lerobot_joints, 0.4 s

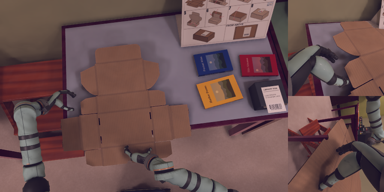R joints 29 31 -45 125 41 -72 -10, 422 -21 -1, 57 -1 -82, 7 100 4, 81, tips 13 -11 103, 18 90 104, 3 90 105. L joints 47 30 9 70 90 -95 48, 636 253 72, -15 -73 -67, -98 1 21, 55, tips 13 -6 105, 18 -73 105, 4 -73 105. Torso joints 178. Base. Camera 310 -72 1084, 31 1 -95, -6 -100 -3
{"right_j1.pos": 29.1, "right_j2.pos": 31.2, "right_j3.pos": -45.1, "right_j4.pos": 125.2, "right_j5.pos": 40.6, "right_j6.pos": -71.7, "right_j7.pos": -9.8, "right_grip.pos": 100, "right_thumb_x.pos": 12.5, "right_thumb_y.pos": -10.9, "right_thumb_z.pos": 103.1, "right_index_x.pos": 17.8, "right_index_y.pos": 89.7, "right_index_z.pos": 104.0, "right_middle_x.pos": 3.4, "right_middle_y.pos": 89.7, "right_middle_z.pos": 105.3, "left_j1.pos": 47.1, "left_j2.pos": 29.6, "left_j3.pos": 9.4, "left_j4.pos": 70.2, "left_j5.pos": 90.1, "left_j6.pos": -95.0, "left_j7.pos": 47.9, "left_grip.pos": 68, "left_thumb_x.pos": 12.8, "left_thumb_y.pos": -5.5, "left_thumb_z.pos": 104.7, "left_index_x.pos": 17.6, "left_index_y.pos": -73.1, "left_index_z.pos": 105.4, "left_middle_x.pos": 3.6, "left_middle_y.pos": -73.1, "left_middle_z.pos": 105.4, "t1.pos": 177.6, "forward.pos": 0.0, "left.pos": 0.0, "turn_left.pos": 0.0}

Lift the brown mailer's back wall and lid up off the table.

{"right_j1.pos": 29.2, "right_j2.pos": 31.1, "right_j3.pos": -45.2, "right_j4.pos": 125.0, "right_j5.pos": 40.5, "right_j6.pos": -71.9, "right_j7.pos": -9.8, "right_grip.pos": 100, "right_thumb_x.pos": 12.6, "right_thumb_y.pos": -10.3, "right_thumb_z.pos": 103.3, "right_index_x.pos": 17.8, "right_index_y.pos": 88.7, "right_index_z.pos": 104.0, "right_middle_x.pos": 3.4, "right_middle_y.pos": 89.6, "right_middle_z.pos": 105.3, "left_j1.pos": 47.2, "left_j2.pos": 28.1, "left_j3.pos": 12.8, "left_j4.pos": 65.5, "left_j5.pos": 93.9, "left_j6.pos": -91.3, "left_j7.pos": 54.8, "left_grip.pos": 69, "left_thumb_x.pos": 12.9, "left_thumb_y.pos": -5.2, "left_thumb_z.pos": 104.7, "left_index_x.pos": 17.6, "left_index_y.pos": -72.9, "left_index_z.pos": 105.7, "left_middle_x.pos": 3.5, "left_middle_y.pos": -72.9, "left_middle_z.pos": 105.3, "t1.pos": 177.5, "forward.pos": 0.0, "left.pos": -0.1, "turn_left.pos": 0.0}
